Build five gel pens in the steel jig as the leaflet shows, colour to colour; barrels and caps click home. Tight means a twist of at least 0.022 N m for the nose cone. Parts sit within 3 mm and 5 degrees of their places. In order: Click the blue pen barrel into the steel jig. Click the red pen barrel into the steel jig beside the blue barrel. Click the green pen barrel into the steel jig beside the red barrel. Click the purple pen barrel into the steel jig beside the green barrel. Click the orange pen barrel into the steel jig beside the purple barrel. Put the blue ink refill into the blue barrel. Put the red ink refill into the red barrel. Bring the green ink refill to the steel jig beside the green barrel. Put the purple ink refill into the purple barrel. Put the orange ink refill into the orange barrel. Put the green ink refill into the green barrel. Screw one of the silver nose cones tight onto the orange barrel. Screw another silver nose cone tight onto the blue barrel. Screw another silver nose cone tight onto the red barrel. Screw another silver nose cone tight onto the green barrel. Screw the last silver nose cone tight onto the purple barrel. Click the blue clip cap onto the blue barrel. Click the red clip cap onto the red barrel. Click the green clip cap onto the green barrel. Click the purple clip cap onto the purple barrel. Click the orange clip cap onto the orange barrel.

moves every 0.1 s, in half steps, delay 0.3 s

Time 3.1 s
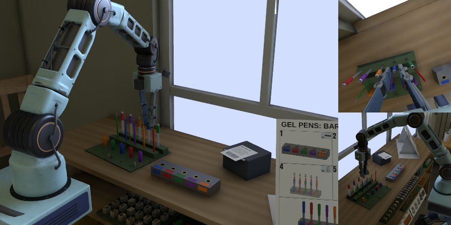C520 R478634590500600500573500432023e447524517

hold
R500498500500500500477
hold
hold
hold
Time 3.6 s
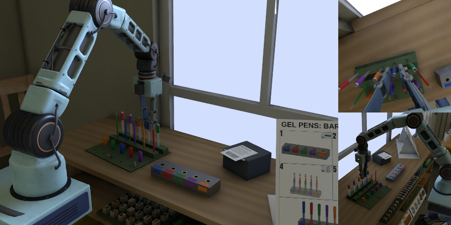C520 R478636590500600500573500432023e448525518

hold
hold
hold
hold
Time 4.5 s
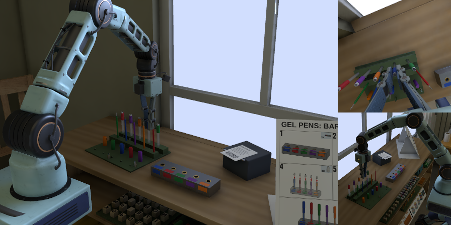C520 R478636590500600500573500432012e447525518

R500396500
R499398499
R500410497499498501500
R505432480
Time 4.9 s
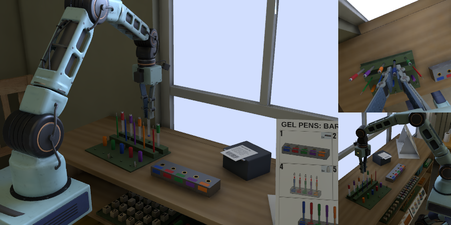C520 R478622590500600500573500432012e445521514

R512456456500496500500
R521476426500496500500
R526490406500496500500
R528500397499494501500
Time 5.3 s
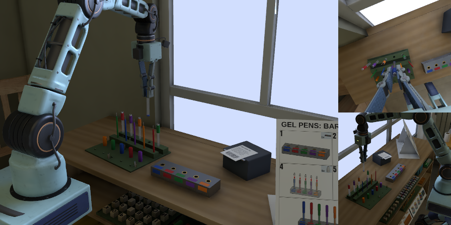C520 R479603588500600500574500433012e443517509

R527504399497494500500
R526522406499496499500
R523546412499496499500
R522566422499494501500
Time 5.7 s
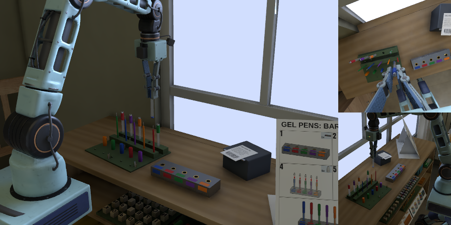C520 R484600569500600501577501436012e439510496

R521578432
R517582439
R513576449499498499500
R509556467
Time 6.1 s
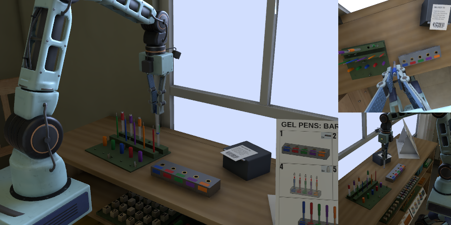C520 R489609550500600501579500439012e437506487

R505536483
R501516493
hold
hold
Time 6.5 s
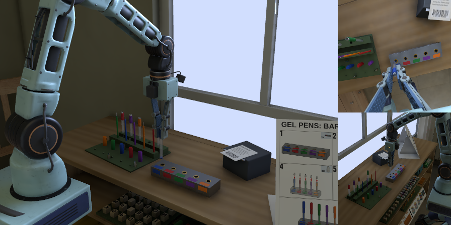C520 R492625539500600500580500440012e440507487

R501504501
R504510501
R503516500
R500518500
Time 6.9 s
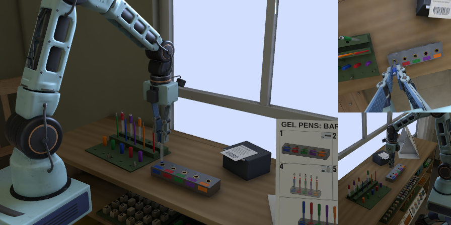C520 R492627539500600500580500440012e440507487

R500520500
R500522500
R500524500
R500528500
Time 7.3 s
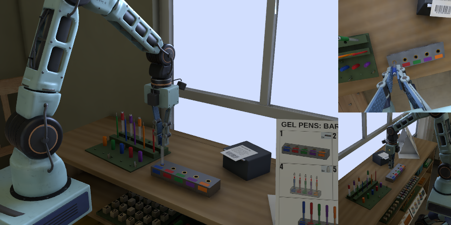C520 R493630539500600500580500440012e442508489

R500528500
R499534499
R499534499
R499528499
